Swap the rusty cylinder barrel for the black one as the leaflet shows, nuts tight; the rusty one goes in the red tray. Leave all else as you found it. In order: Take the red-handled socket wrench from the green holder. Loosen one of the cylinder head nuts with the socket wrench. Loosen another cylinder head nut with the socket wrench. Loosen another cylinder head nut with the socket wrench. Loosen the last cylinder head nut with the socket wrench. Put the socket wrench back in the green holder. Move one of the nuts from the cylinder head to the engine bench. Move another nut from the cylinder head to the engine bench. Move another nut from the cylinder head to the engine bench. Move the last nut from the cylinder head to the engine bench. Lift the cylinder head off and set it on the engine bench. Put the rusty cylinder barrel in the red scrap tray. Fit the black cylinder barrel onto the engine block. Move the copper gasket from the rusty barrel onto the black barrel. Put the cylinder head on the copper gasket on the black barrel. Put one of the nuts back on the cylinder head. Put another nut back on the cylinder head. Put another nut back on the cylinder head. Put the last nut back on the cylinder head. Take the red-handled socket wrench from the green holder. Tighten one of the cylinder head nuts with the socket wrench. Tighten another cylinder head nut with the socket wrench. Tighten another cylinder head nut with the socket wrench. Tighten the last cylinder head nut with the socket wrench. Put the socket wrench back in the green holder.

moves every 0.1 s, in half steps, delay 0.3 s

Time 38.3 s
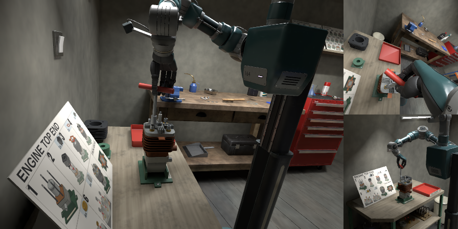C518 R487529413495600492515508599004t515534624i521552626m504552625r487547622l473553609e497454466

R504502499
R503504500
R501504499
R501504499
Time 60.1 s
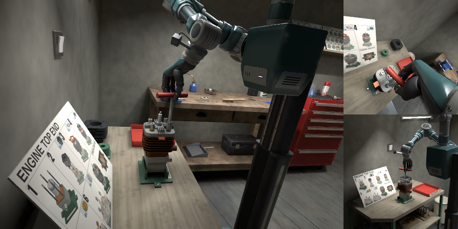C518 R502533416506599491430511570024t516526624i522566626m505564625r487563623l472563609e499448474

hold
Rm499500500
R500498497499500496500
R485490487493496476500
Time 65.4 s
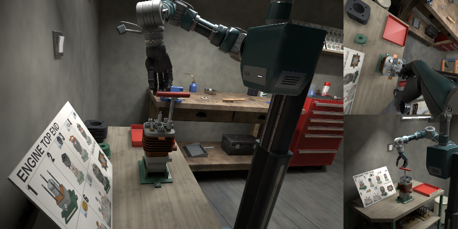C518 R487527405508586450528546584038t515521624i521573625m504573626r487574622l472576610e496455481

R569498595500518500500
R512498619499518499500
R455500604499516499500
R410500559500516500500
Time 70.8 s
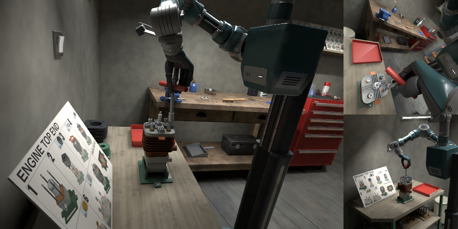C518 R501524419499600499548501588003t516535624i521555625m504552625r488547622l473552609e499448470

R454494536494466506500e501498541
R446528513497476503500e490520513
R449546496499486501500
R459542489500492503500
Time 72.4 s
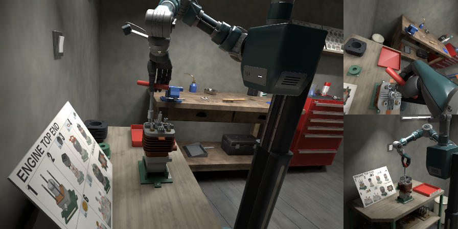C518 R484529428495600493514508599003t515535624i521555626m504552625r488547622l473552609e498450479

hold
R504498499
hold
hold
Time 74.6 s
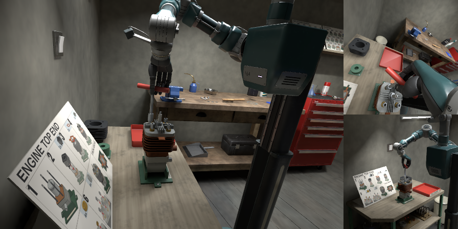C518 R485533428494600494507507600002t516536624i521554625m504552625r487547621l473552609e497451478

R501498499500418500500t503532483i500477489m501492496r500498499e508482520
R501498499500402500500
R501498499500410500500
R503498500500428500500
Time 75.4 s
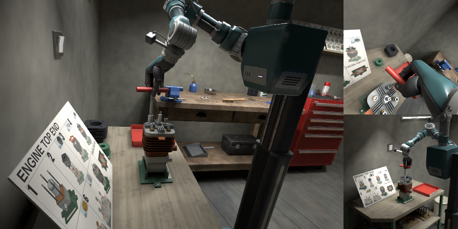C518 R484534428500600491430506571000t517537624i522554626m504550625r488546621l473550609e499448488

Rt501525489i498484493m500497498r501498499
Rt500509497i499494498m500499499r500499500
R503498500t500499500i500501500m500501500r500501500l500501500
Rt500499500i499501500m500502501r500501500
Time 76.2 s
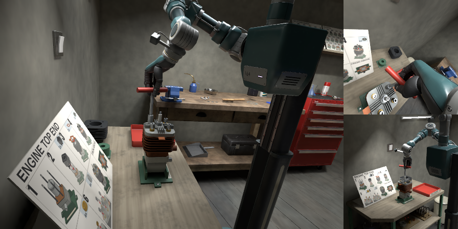C518 R484534428501600491428506569004t517534624i523556626m504551625r488547621l473551609e499448488

Rt499486501i499515500m500515500r500518500l499520500
Rt499490501m500514501r500519500l500515500
Rt499496500r500512500l500508500
Rm500505500
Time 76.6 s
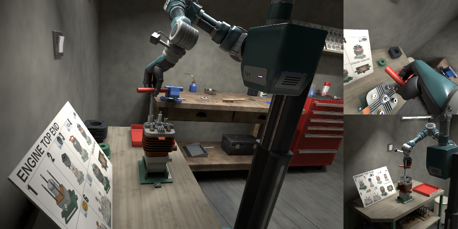C518 R484534428501600491428506569021t516527624i522565625m504561625r487559621l473564610e499448488

hold
hold
R500498497500498497500
R485488487496496473500
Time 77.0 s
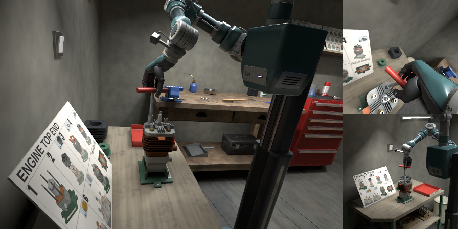C518 R484534428501600491428506569038t515521624i522573625m504573625r487574621l472576610e499448488

R467478477488492447500
R454472472486492433500
R457476475486490436500
R475484483491492459500
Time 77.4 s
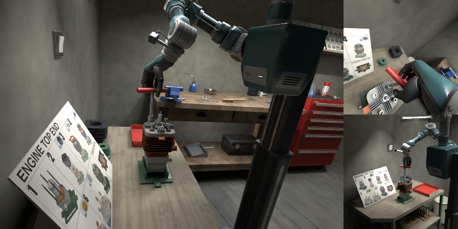C518 R483532426513599490428516568038t515521624i522574625m504574625r487574621l472576610e499450491

R495494491
hold
hold
hold
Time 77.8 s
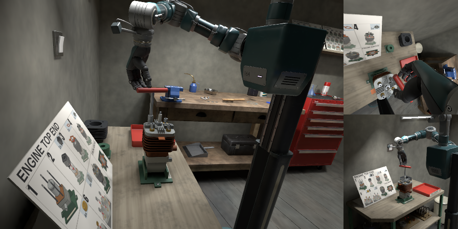C518 R476528422549586484437547561038t515521624i522574625m504574625r487574621l472576610e496456491

R517500451500508500500e497496456
R537500409500514500500e495496422
R578500420501516501500e500488442
R608500474501518501500e506482494
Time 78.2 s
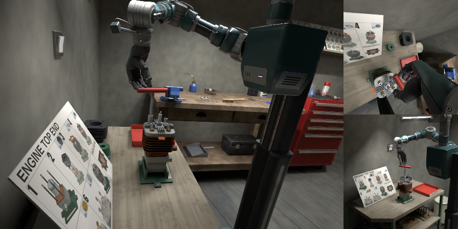C518 R477527422548586484436547561038t515521624i522574625m504574625r487574621l472576610e496456491

R604496547500518500500e512480555
R570496596499518499500e515486596
R506498616499518499500e519500612
R448500605499516499500e518512599
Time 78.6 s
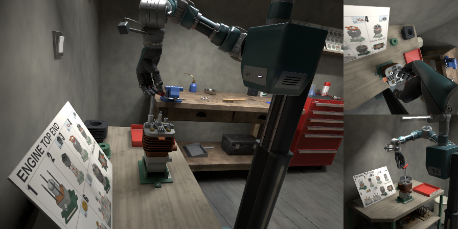C518 R493528410546586479444546569038t515521624i521574625m504574625r487574621l472576610e497452485

R401500559501516499500e505520548
R383500502503518500500e488518484
R402500436501516501500e475516425
R443498394501516501500i499500500e475512396
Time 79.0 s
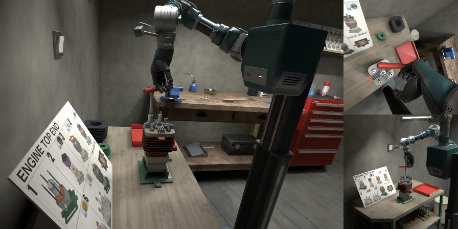C518 R494527430543586473452547574038t515521624i521573625m504573625r487574621l472576610e500452502

R508498384501516501500e485506401
R564498402500518503500e496496429
R604498455499518501500e506484483
R613496514499518501500e511478531
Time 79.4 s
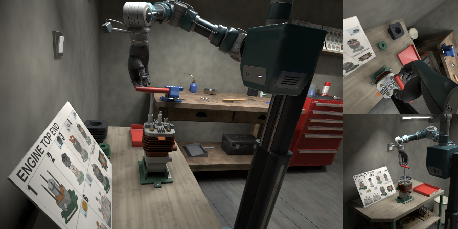C518 R474527418540586468463547580038t515520624i521574625m504574625r487574621l472576610e496456485

R586498575500518500500e514484581
R542498610499516499500e519494609
R475500613499516499500e520506605
R422500586500516500500e514514572
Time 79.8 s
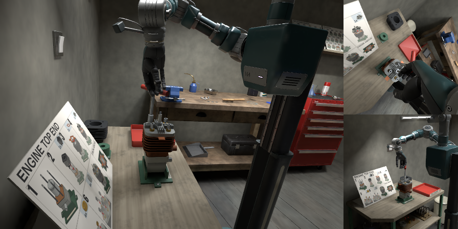C518 R493527412534586463473546584038t515520624i520573625m504574625r487574621l472576610e498452489

R389500529501518499500i501501500e496518510
R387500469501518499500e477520447
R423500414503516500500e471518406
R473498385501516501500e478510393
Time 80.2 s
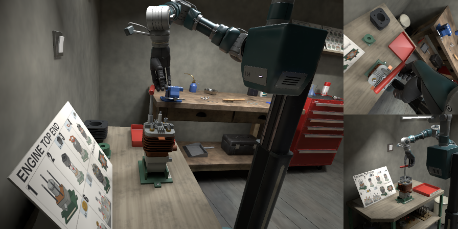C518 R488527431530586459482547586038t515520624i520573625m504573625r487574621l472576610e501453504

R540498392500516503500e492496419
R589496425498518504500
R615496490499518501500
R608498549500518500500
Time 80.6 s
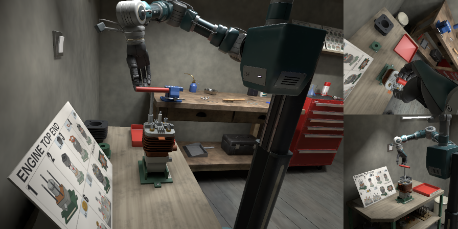C518 R472527415526586456495547588038t515520624i521574625m504574625r487574621l472576610e496455484

R563500597499516499500
R507500618499516499500e526498614
R444500601499518499500e521508585
R403500560501518499500
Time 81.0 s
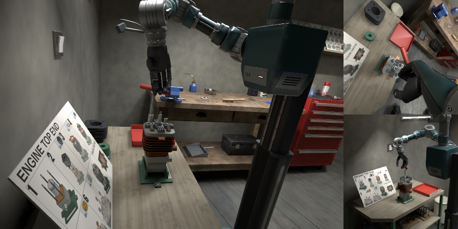C518 R493527415519586453506547588038t515520624i521574625m504573625r487574621l472576610e499451495

R388500496503516500500
R401500440503516500500
R450498399501516501500
R508498384500516503500e484500405
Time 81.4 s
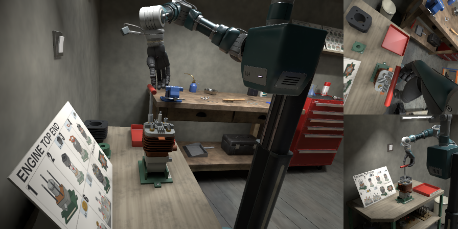C518 R479527433513586450517547586038t515520624i521574625m504573625r487574621l472576610e500454504

R570496411500518503500e498484443
R607496456499518501500e507476490
R614498524499518501500e516474548
R590498577499516499500e524480588
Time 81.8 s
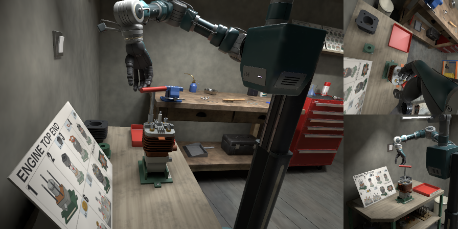C518 R471527413508586450527547584038t515520624i521574625m504574625r487574621l472576610e497454486

R536500612499516499500e529496611
R478500616499518499500e529510608
R426500576501518499500e512518558
R403502526507516499500e489516491
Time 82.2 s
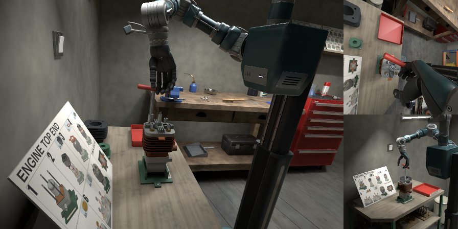C518 R491526420501586449537547580038t515520624i521573625m504573625r487574621l472576610e501449502

R448510483531512495500e473498420
R511518465557510493500e472486369
R549524459572508492500e478490341
R553524466571508493500
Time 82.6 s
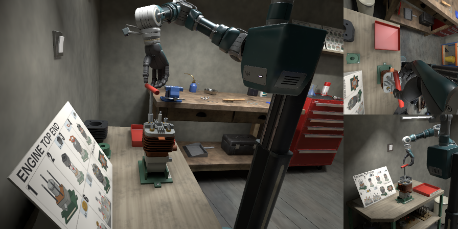C518 R478526434496586450546546576038t515520624i521574625m504573625r487574621l472576610e502452508

R534516481545506495500
hold
hold
hold
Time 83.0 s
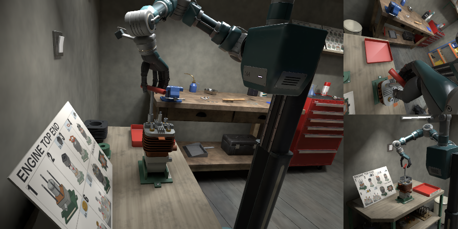C518 R484532428499600497553502585038t515520624i521574625m504573625r487574621l472576610e498451474

hold
hold
R502500493
R503500494
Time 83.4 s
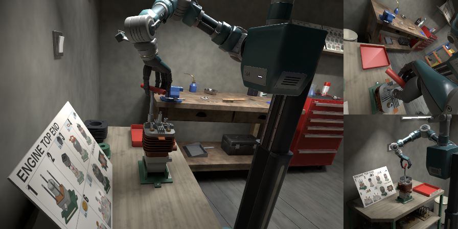C518 R484533429500600500554500584038t515520624i521574625m504573625r487574621l472576610e498451474

hold
R503500497
hold
hold
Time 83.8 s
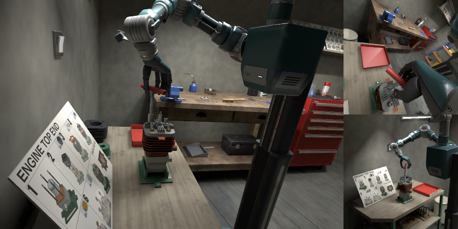C518 R484533428500600500554500584038t515520624i521574625m504573625r487574621l472576610e498451473

Rt500504500i500496500m500495500r500495500l500497500
hold
Rt500504500i500496500m500495500r500495500l500497500
Rt500503500i500496500m500495500r500495500l500496500
Rt500503500i500496500m500495500r500495500l500496500
Rt500503500i500496500m500495500r500495500l500495500
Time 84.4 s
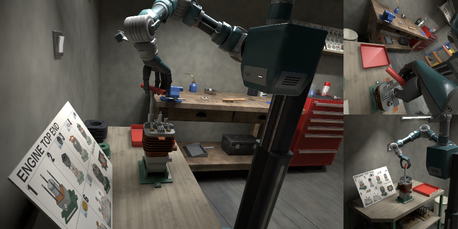C518 R484533428500600500554500584031t515524624i521570625m504569625r487569621l472573610e497451473

Rt500503500i500496500m500495500r500495500l500495500
Rt500503500i500496500m500495500r500495500l500494500
Rt500504500i500496500m500495500r500495500l500494499
Rt500504500i500496500m500495500r500495500l500494499
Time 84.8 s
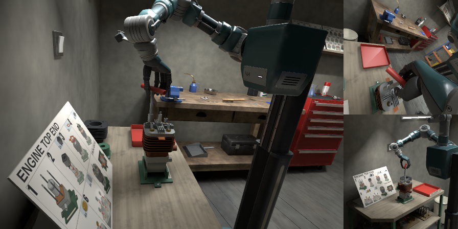C518 R484533428500600500554500584022t515527624i521566625m504563625r487564621l472568610e497451473

Rt500504500i500496500m500495500r500495500l500494500
Rt500504500i500496500m500495500r500495500
Rt500504500i500496500m500495500r500495500l500495500
Rt500504500i500496500m500496500r500496500l500494500
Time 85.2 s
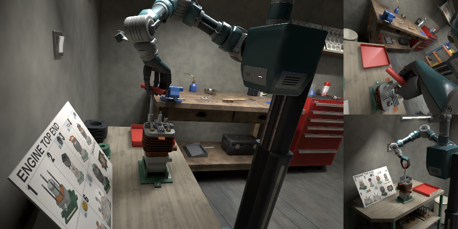C518 R484533428500600500554500584012t515531624i521561625m504557625r487557621l472561609e497451473

Rt499499500i500495500m500500499
Rt499501500i500499500m500499500r500498500l500497500
Rt500506498i499499499m501498499r500497500l500497500
Rt501512497i499498499m501496499
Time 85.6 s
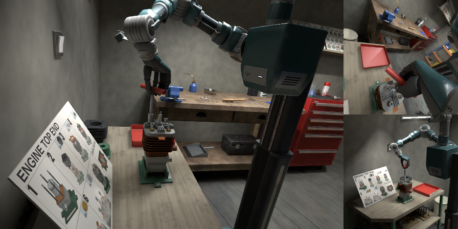C518 R484533428500600500554500584005t516534625i521556626m504553626r487552622l472554609e497451473

Rt501510497m500497499
Ri500496499
Ri500495498m500496498
hold
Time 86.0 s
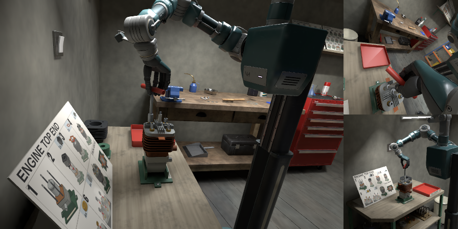C518 R484533428500600500554500584004t516535624i521557626m504553626r487549622l472551610e497451473

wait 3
R504498502
hold
hold
R503498500
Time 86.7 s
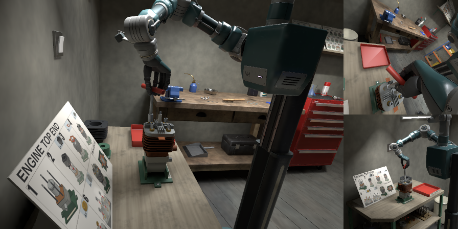C518 R484533428500600500554500584003t516535624i521556625m504551625r487549622l472551610e497451474

hold
R503496500
R501486499
R501472499t499509497
R500464500501492501500
R494464503500478503500
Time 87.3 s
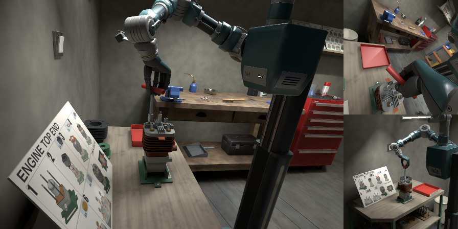C518 R484533428500600500554500584003t516535624i521556625m504551625r487549622l472551610e498451474

R480464505498456504500t499509497i500494498
R466468511497432506500t499511497
R456488515496418507500e508480523
R447514517496412507500i499494498e504492533
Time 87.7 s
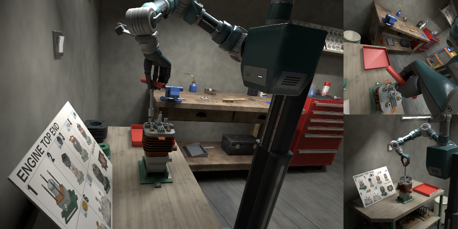C518 R483526429499600499545501589003t516536624i521556625m504551625r487549622l472551610e499447475

R442540520494410506500e496508545
R437560521493410504500e492524558
R434570521490410504500e490534568
R436574520490408501500e487558585
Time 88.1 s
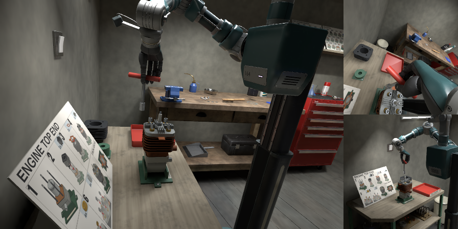C518 R472525432496600494487505599003t516536624i521556625m504551625r487549622l472551610e500445482

R436574520489408500500e490570593
R434576521489408500500e497586600
R432576521490408498500e502584586
R433576520490410496500
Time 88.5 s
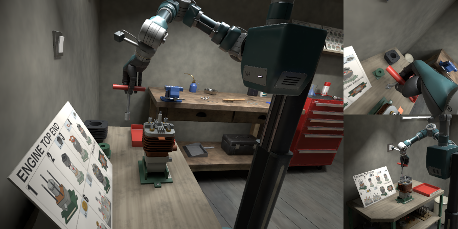C518 R460538436500599487436510576003t516536624i521556625m504552625r487549622l472551610e498451494

R439566517490418496500
R447556514492428497500
R452550513493436498500
R457546510494446497500
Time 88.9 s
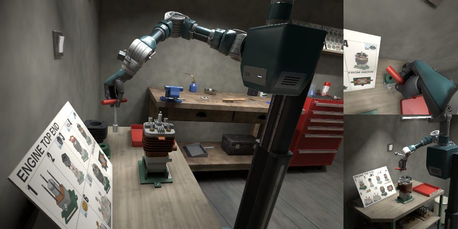C518 R444555440515598485402517513003t516536624i521556625m504552625r487549622l472551610e498470512

R464542509496458498500
R479534504497474500500
R491528503499488499500
R499516499500496500500
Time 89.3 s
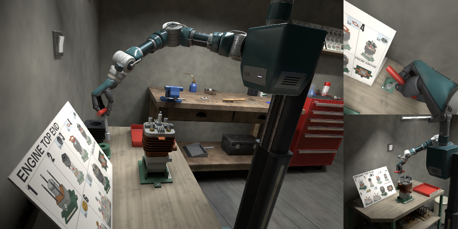C518 R436565443523597489405519474003t516536624i521556625m504552625r487549622l472551610e497478512

R501504499
hold
hold
R501498501497496503500
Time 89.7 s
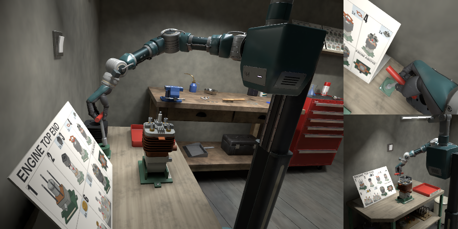C518 R432571444525597491410520462003t516536624i521556625m504552625r487549622l472551610e496484511

R498496504497490506500
R498496507496486507500
R498496504494488506500
R500498503497492503500
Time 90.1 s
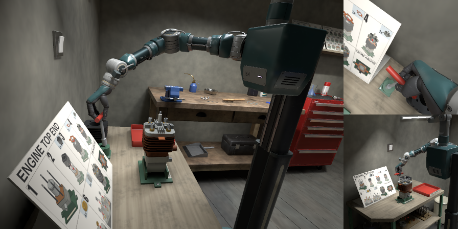C518 R432571445524597491410518460003t516536624i521556625m504552625r487549622l472551610e497485512

hold
hold
hold
hold
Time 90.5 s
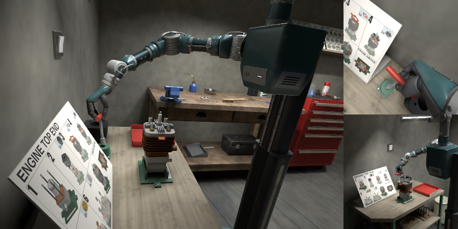C518 R431571446521597490413514453003t516536624i521556625m504552625r487549622l472551610e498487514

hold
R503498497
R503502497
R503504497
R501504499
R500504500
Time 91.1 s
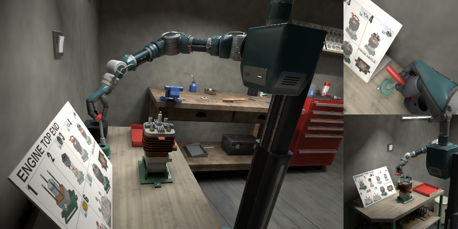C518 R431571446521597490413514453003t516536624i521556625m504552625r487549622l472551610e498487513

R499504501
R499504501
R499504501
R500506500
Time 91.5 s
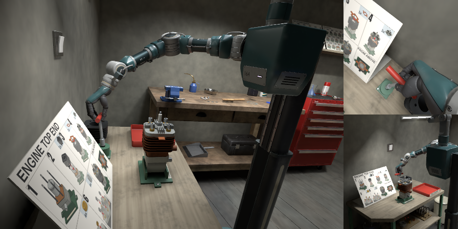C518 R430572446521597490413514453003t516536624i521556625m504552625r487549622l472551610e497488513

R503508500
R504508499
R504510499
hold
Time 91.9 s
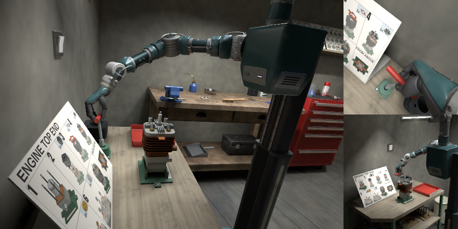C518 R429573446521597490413514453002t516536624i521556625m504551625r487549622l472551610e497489512

hold
R507508499
hold
hold
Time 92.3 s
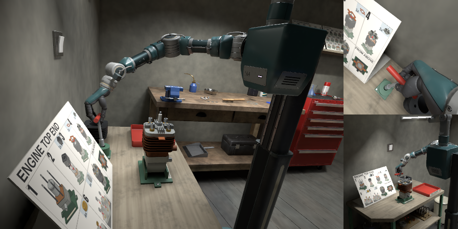C518 R429574446521597490413514453002t515536624i521556625m504551625r487548622l472551610e497490512

R509500497
R511490497
R513484496
R513480493
hold
R507492496
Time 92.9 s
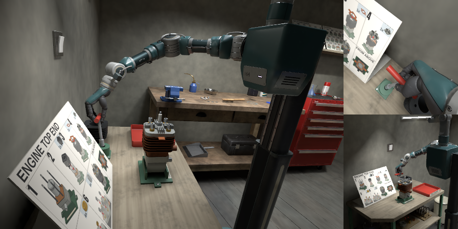C518 R430573446522597490413515453002t515536624i521556625m504551625r487548622l472551610e497488513

hold
hold
R500500500
R500504500
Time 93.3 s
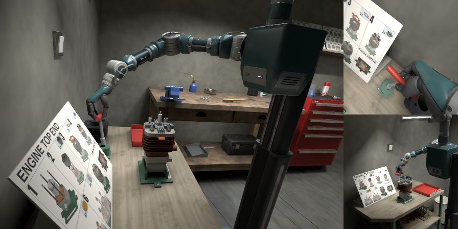C518 R431571445521597490413514453002t515536624i521556625m504551625r487548622l472551610e498487514

R500506500
R500504500
R499504501
R499506501e497502491
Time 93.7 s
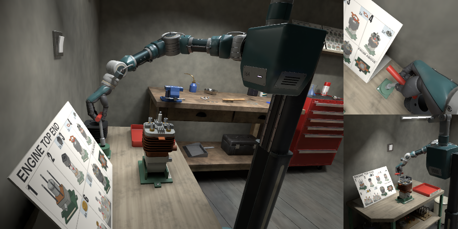C518 R431572446522597490413514453002t515536624i521556625m504551625r487548622l472551610e498488513

R499506501e497502491
R500504500e497508494
R500504500
R501506501
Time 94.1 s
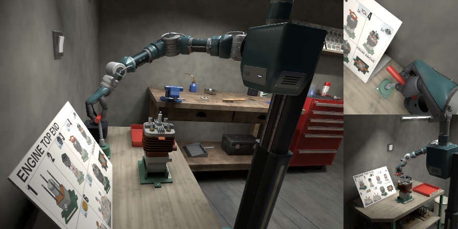C518 R430573446522597490413515453002t515536624i521556625m504551625r487548622l472551610e497488513

R503508500
R504510499
hold
hold
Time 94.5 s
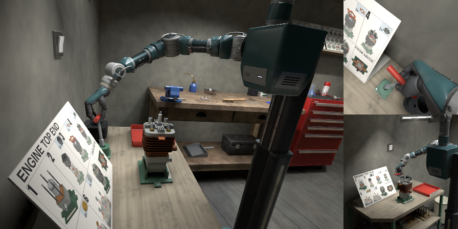C518 R429574447521597490413514453002t515536624i521556625m504551625r487548622l472551610e497489512

Rt500510497i500493498m500499500
hold
R509506497
R510498496
R510490496
R511484495
